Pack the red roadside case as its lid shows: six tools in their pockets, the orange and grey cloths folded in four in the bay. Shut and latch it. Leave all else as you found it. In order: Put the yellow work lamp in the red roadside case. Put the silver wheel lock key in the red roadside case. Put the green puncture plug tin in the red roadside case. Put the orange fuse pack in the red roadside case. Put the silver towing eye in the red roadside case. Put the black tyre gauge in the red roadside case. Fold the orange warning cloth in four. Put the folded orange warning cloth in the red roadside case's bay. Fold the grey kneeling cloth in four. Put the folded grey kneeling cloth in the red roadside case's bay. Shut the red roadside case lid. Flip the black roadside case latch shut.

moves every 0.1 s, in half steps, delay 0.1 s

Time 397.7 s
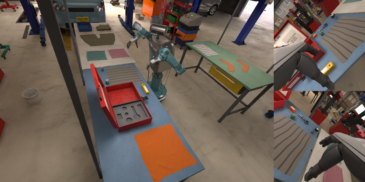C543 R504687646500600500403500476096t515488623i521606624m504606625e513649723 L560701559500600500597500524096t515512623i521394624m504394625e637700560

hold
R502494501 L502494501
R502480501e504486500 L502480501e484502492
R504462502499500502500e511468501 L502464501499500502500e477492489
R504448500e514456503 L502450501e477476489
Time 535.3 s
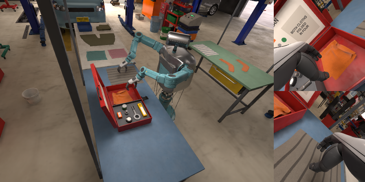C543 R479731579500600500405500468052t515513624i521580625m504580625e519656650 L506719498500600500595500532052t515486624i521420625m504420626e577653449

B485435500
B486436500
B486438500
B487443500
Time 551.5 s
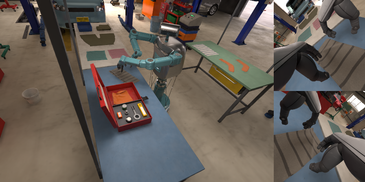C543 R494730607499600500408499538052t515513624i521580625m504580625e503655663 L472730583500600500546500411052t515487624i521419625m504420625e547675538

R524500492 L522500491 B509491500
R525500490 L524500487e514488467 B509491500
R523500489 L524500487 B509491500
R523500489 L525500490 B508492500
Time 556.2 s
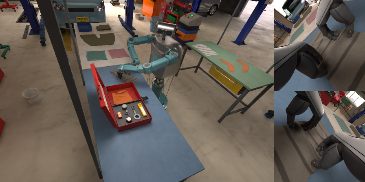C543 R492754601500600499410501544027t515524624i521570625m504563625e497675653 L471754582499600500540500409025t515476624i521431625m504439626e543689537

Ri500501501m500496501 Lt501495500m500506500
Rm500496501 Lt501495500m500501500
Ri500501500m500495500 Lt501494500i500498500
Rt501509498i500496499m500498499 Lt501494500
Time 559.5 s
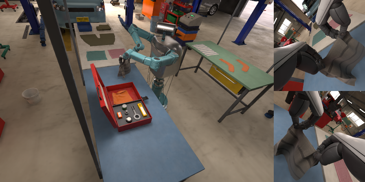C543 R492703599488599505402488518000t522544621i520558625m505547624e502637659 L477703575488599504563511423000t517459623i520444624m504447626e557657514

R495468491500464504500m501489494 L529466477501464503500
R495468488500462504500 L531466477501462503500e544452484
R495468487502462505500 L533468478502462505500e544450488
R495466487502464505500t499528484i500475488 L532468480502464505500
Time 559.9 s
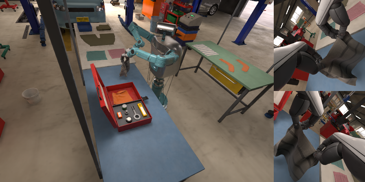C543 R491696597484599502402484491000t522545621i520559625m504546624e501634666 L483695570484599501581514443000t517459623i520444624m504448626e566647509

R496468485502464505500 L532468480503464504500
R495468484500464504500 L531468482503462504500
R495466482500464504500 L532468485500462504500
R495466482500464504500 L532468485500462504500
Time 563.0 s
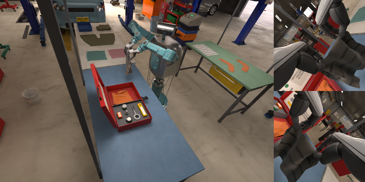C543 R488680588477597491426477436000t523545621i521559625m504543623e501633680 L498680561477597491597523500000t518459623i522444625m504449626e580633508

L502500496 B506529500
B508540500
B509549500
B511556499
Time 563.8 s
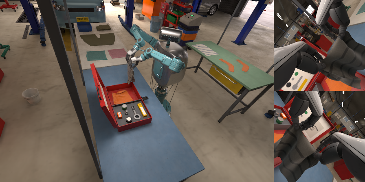C543 R495680547477597492426477436000t523545621i521559625m504543623e507633643 L505680520477597491597523500000t518459623i522444625m504449626e586633470

B510555499
B509548500
R499500502 B508538500
B506528500
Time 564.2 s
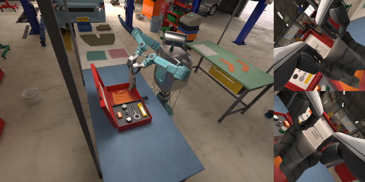C543 R499680524477597492426477436000t523545621i521559625m504543623e511633618 L509680497477597491597523500000t518459623i522444625m504449626e590633446

B503517500
hold
hold
hold
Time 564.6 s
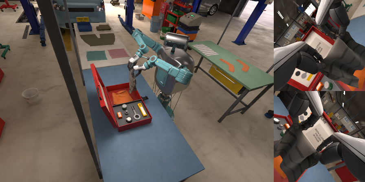C543 R500680518477597492426477436000t523545621i521559625m504543623e513633610 L510680491477597491597523500000t518459623i522444625m504449626e591633437

hold
hold
hold
hold
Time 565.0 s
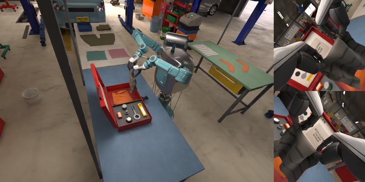C543 R500680518477597492426477436000t523545621i521559625m504543623e513633610 L510680491477597491597523500000t518459623i522444625m504449626e591633438

hold
hold
hold
hold
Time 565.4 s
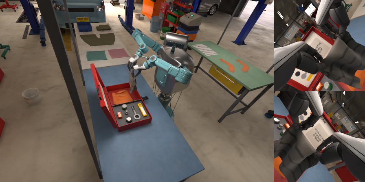C543 R500680518477597492426477436000t523545621i521559625m504543623e513633610 L510680491477597491597523500000t518459623i522444625m504449626e591633438

R505532498501500498500 L505532498501500498500
R511564496502500496500 L511564496502500496500
R515582496503500495500 L515582496503500495500
R520578501503500495500e488530483 L518578500503500495500e489530490
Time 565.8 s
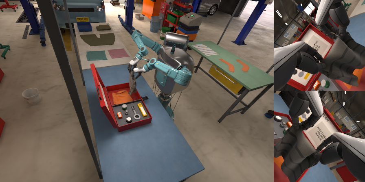C543 R502688518479597492426479436000t523545621i521559625m504543623e511636609 L512688491479597492598522500000t518459623i522444625m504449626e591636437

R526572506501500494500e489526486 L526570506501500494500e493522492
R527566509501500494500 L527564509501500494500
R510562503503500495500 L508564502503500495500
R485558495503500495500 L484560492503500495500
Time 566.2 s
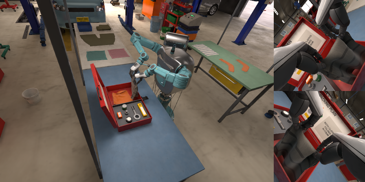C543 R507703519483598493425483436000t523545621i521559625m504543623e509642606 L517703492483598493598517500000t518459623i522444625m504449626e588642435

R461550485 L461552483
R445544480501500498500e494526490 L449542482e473518509
R442540478501500498500 L442540478501500498500
R442542478 L443542476
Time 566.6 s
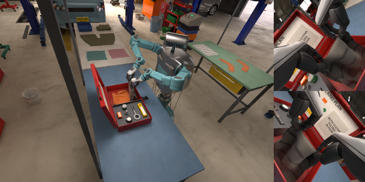C543 R498713516485599495425485436000t523545621i521559625m504543623e507649603 L508713489485599494599515500000t518459623i522444625m504449626e583648435

R442550478 L441550475
R440554477 L441554475
R440556477 L441558475
R441558475e499540475 L443558476
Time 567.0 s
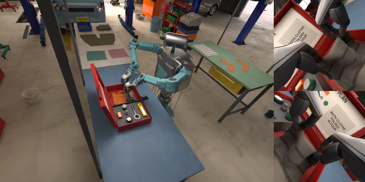C543 R486724511486599495424486436000t523545621i521559625m504543622e505657600 L496724484486599494599514500000t518459623i522444625m504449626e577654438

R443560476e502538470 L443558476
R443558476 L443558476
R444556479 L444556479e464536527
R447552481 L446552478e465530530
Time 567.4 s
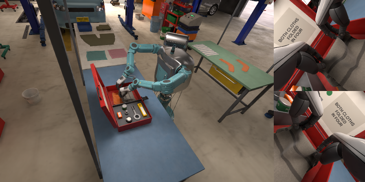C543 R474736507486599495425486436000t523545621i521559625m504543622e505665594 L484736479486599494599514500000t518459623i522444625m504449626e570662442

R455544482 L453542482
R461536483 L462536486
R465532485 L467532486
R470528488 L470528488
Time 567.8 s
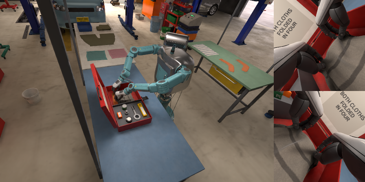C543 R465745503486599495425486436000t523545621i521559625m504543622e507673588 L475745476486599494599514500000t518459623i522444625m504449626e564668447

R481518493 L481518493
hold
hold
R500500500
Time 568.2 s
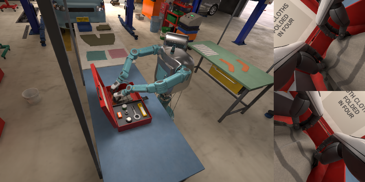C543 R461748502486599495425486436000t523545621i521559625m504543622e508677585 L471748475486599494599515500000t518459623i522444625m504449626e562671450

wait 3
Rt497524487i499479490m501497497 Lt502470485i497518491m501513493
R500498500t494503498i500495497m500511502 Lt499490495i498503497m500498497
R500496500t493478503i500513500m499529504 L500498500t498515501i500486500m500481499
R502494501t492468503i500519500m500531503 L503496499t498524501i502480501m500477499
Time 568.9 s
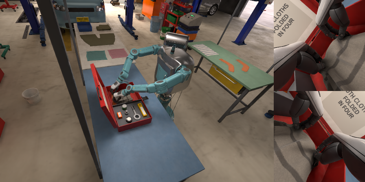C543 R461748502486599495425486436000t523546621i521560625m504545622e508677585 L471748475485599494599515500000t517459623i519443624m504448626e562671450

R502494501t493466502i500522500m501525500 L503492499t498528501i502479501m501478499
R502490501t497482500i500512500m501514499 L502490501t499516501i501489501m500489500
R504486502t499495500i500503500m500506500 L501486503t500505500i500497500
R504482502 L504480502i500501500
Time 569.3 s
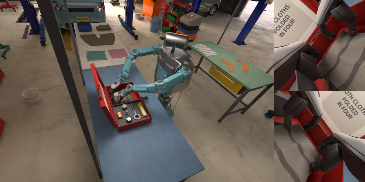C543 R462747502486599495425486436050t515513624i521580625m504577625e508676585 L472747475485599494599515500045t515483624i522422625m504424625e562670450

R502474501 L504470502
R504462500e496470507 L504462502i500501500
R513448504e494458513 L511448505e512460490
R527442509e493454523 L521434503e519450485
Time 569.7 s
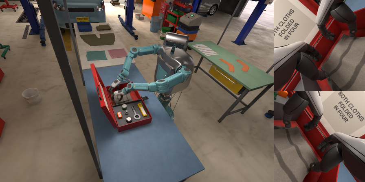C543 R462741502485599495425485436050t515514624i521579625m504579625e507672587 L473741475485599494599515500045t515483624i521423625m504423625e563667448

R545440509494496504500e491458536 L521420493499498502500e528446478
R559444507488490507500 L517412479500496504500e533446478
R572454502484486510500 L506408461501492507500
R581466498479482512500 L499410448500490509500
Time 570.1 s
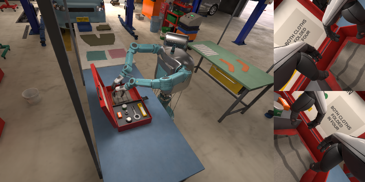C543 R471729504483598490427481434050t515514624i521579625m504579625e506663594 L476725474484598494599517502044t515483624i521424625m504423625e568656444

R587474496475480514500 L495410442499490511500
R589476497475480514500 L495410442499490511500
R589474497475480514500e495526529 L495408442500490509500e528464489
R589476495475478514500e498528521 L493410441500490509500e526464497
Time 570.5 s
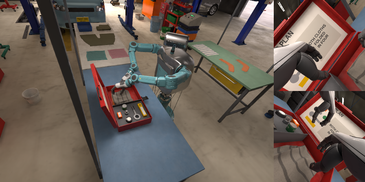C543 R488722502475593472439462430050t515514624i521579625m504579625e504666603 L475706462477597493597524509044t515483624i521424625m504423625e576649440

R589476495475478514500e498534517 L493410441499490511500
R589476497475480514500e501538512 L493410441499490511500
R586478498475480514500e502538505 L496410440499488511500
R580476495477480515500e503536499 L495408442499488511500
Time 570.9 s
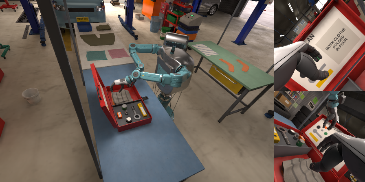C543 R506716500471583452455444431050t515514624i521579625m504579625e504673606 L473687450471595491594530515044t515483624i521424625m504423625e581643439

R569482496480484513500e503534495 L495412442500490509500
R554486495484486510500e504528495 L493410441500490509500
R530492497490492506500e502512496 L493410441499490511500
Re501504498 L494408444497490510500
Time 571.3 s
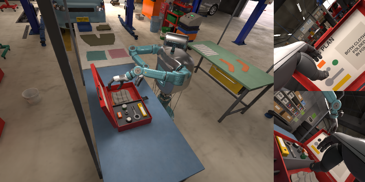C543 R521712498470572437469431435050t515514624i521579625m504579625e504680606 L472669438465593489590536523044t515483624i521424625m504423625e583639439

L494414444497490510500
L494418448499490511500
L494434457500492509500
L496450467499494506500
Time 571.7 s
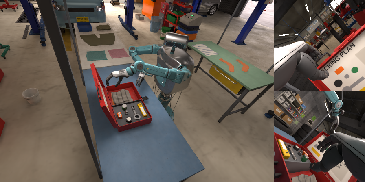C543 R522711498470570436471429436050t515514624i521579625m504579625e505680606 L470650426459590486586543529044t515483624i521424625m504423625e581636442

L498474481
hold
R502500501
hold
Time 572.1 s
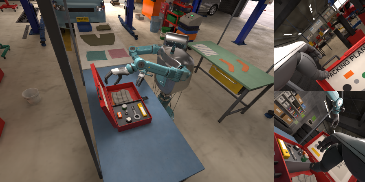C543 R522711498470571436471429436050t515514624i521579625m504579625e505680606 L470643422457589484584545531044t515483624i521424625m504423625e579635445

hold
B504500500
B517499500
B531499499
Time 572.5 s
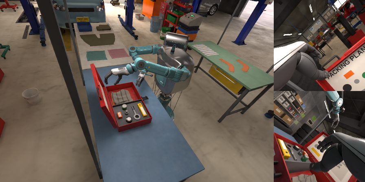C543 R522711498470571436471429436050t515514624i521579625m504579625e504680605 L470643422457589484584546531044t515483624i521424625m504423625e578635444

B538499499
B532499500
B517499500
hold
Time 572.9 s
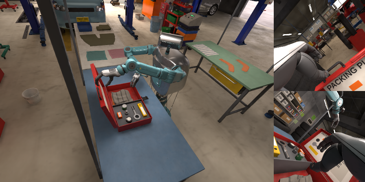C543 R508712494471571436470429436050t515514624i521579625m504579625e491680601 L455645417458589484584545531044t515483624i521424625m504423625e565635440

hold
R500500500
hold
hold
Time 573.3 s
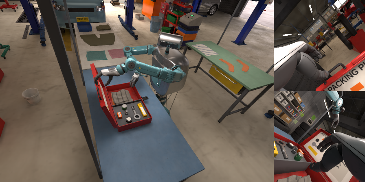C543 R508711494470571436471429436050t515514624i521579625m504579625e490680601 L455643417457589484584546531044t515483624i521424625m504423625e564635440

hold
hold
hold
L490526493t500499500i500501500m500502500
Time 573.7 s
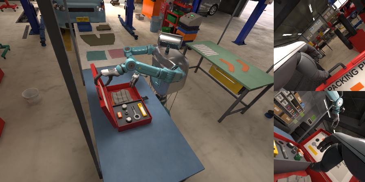C543 R508711494470571436470429436050t515514624i521579625m504579625e490680601 L455644417457589484584546531044t515483624i521424625m504423625e564635440

L482552487t500495500i500505500m500505500
L477562484
L479552488i500505500m500505500
L481540493t500497500i500504500m500505500
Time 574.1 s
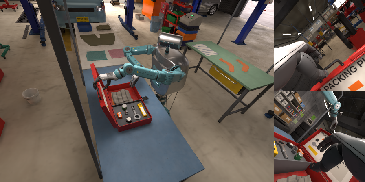C543 R508712494470571436470429436050t515514624i521579625m504579625e490680601 L452652415457589484584545531037t515480624i521427625m504427625e562639439

L485532495t500497500i500504500m500505500
L491520496t500497500i500504500m500505500
Lt500497500i500504500m500505500
L500502500t499497500i500504500m500505500
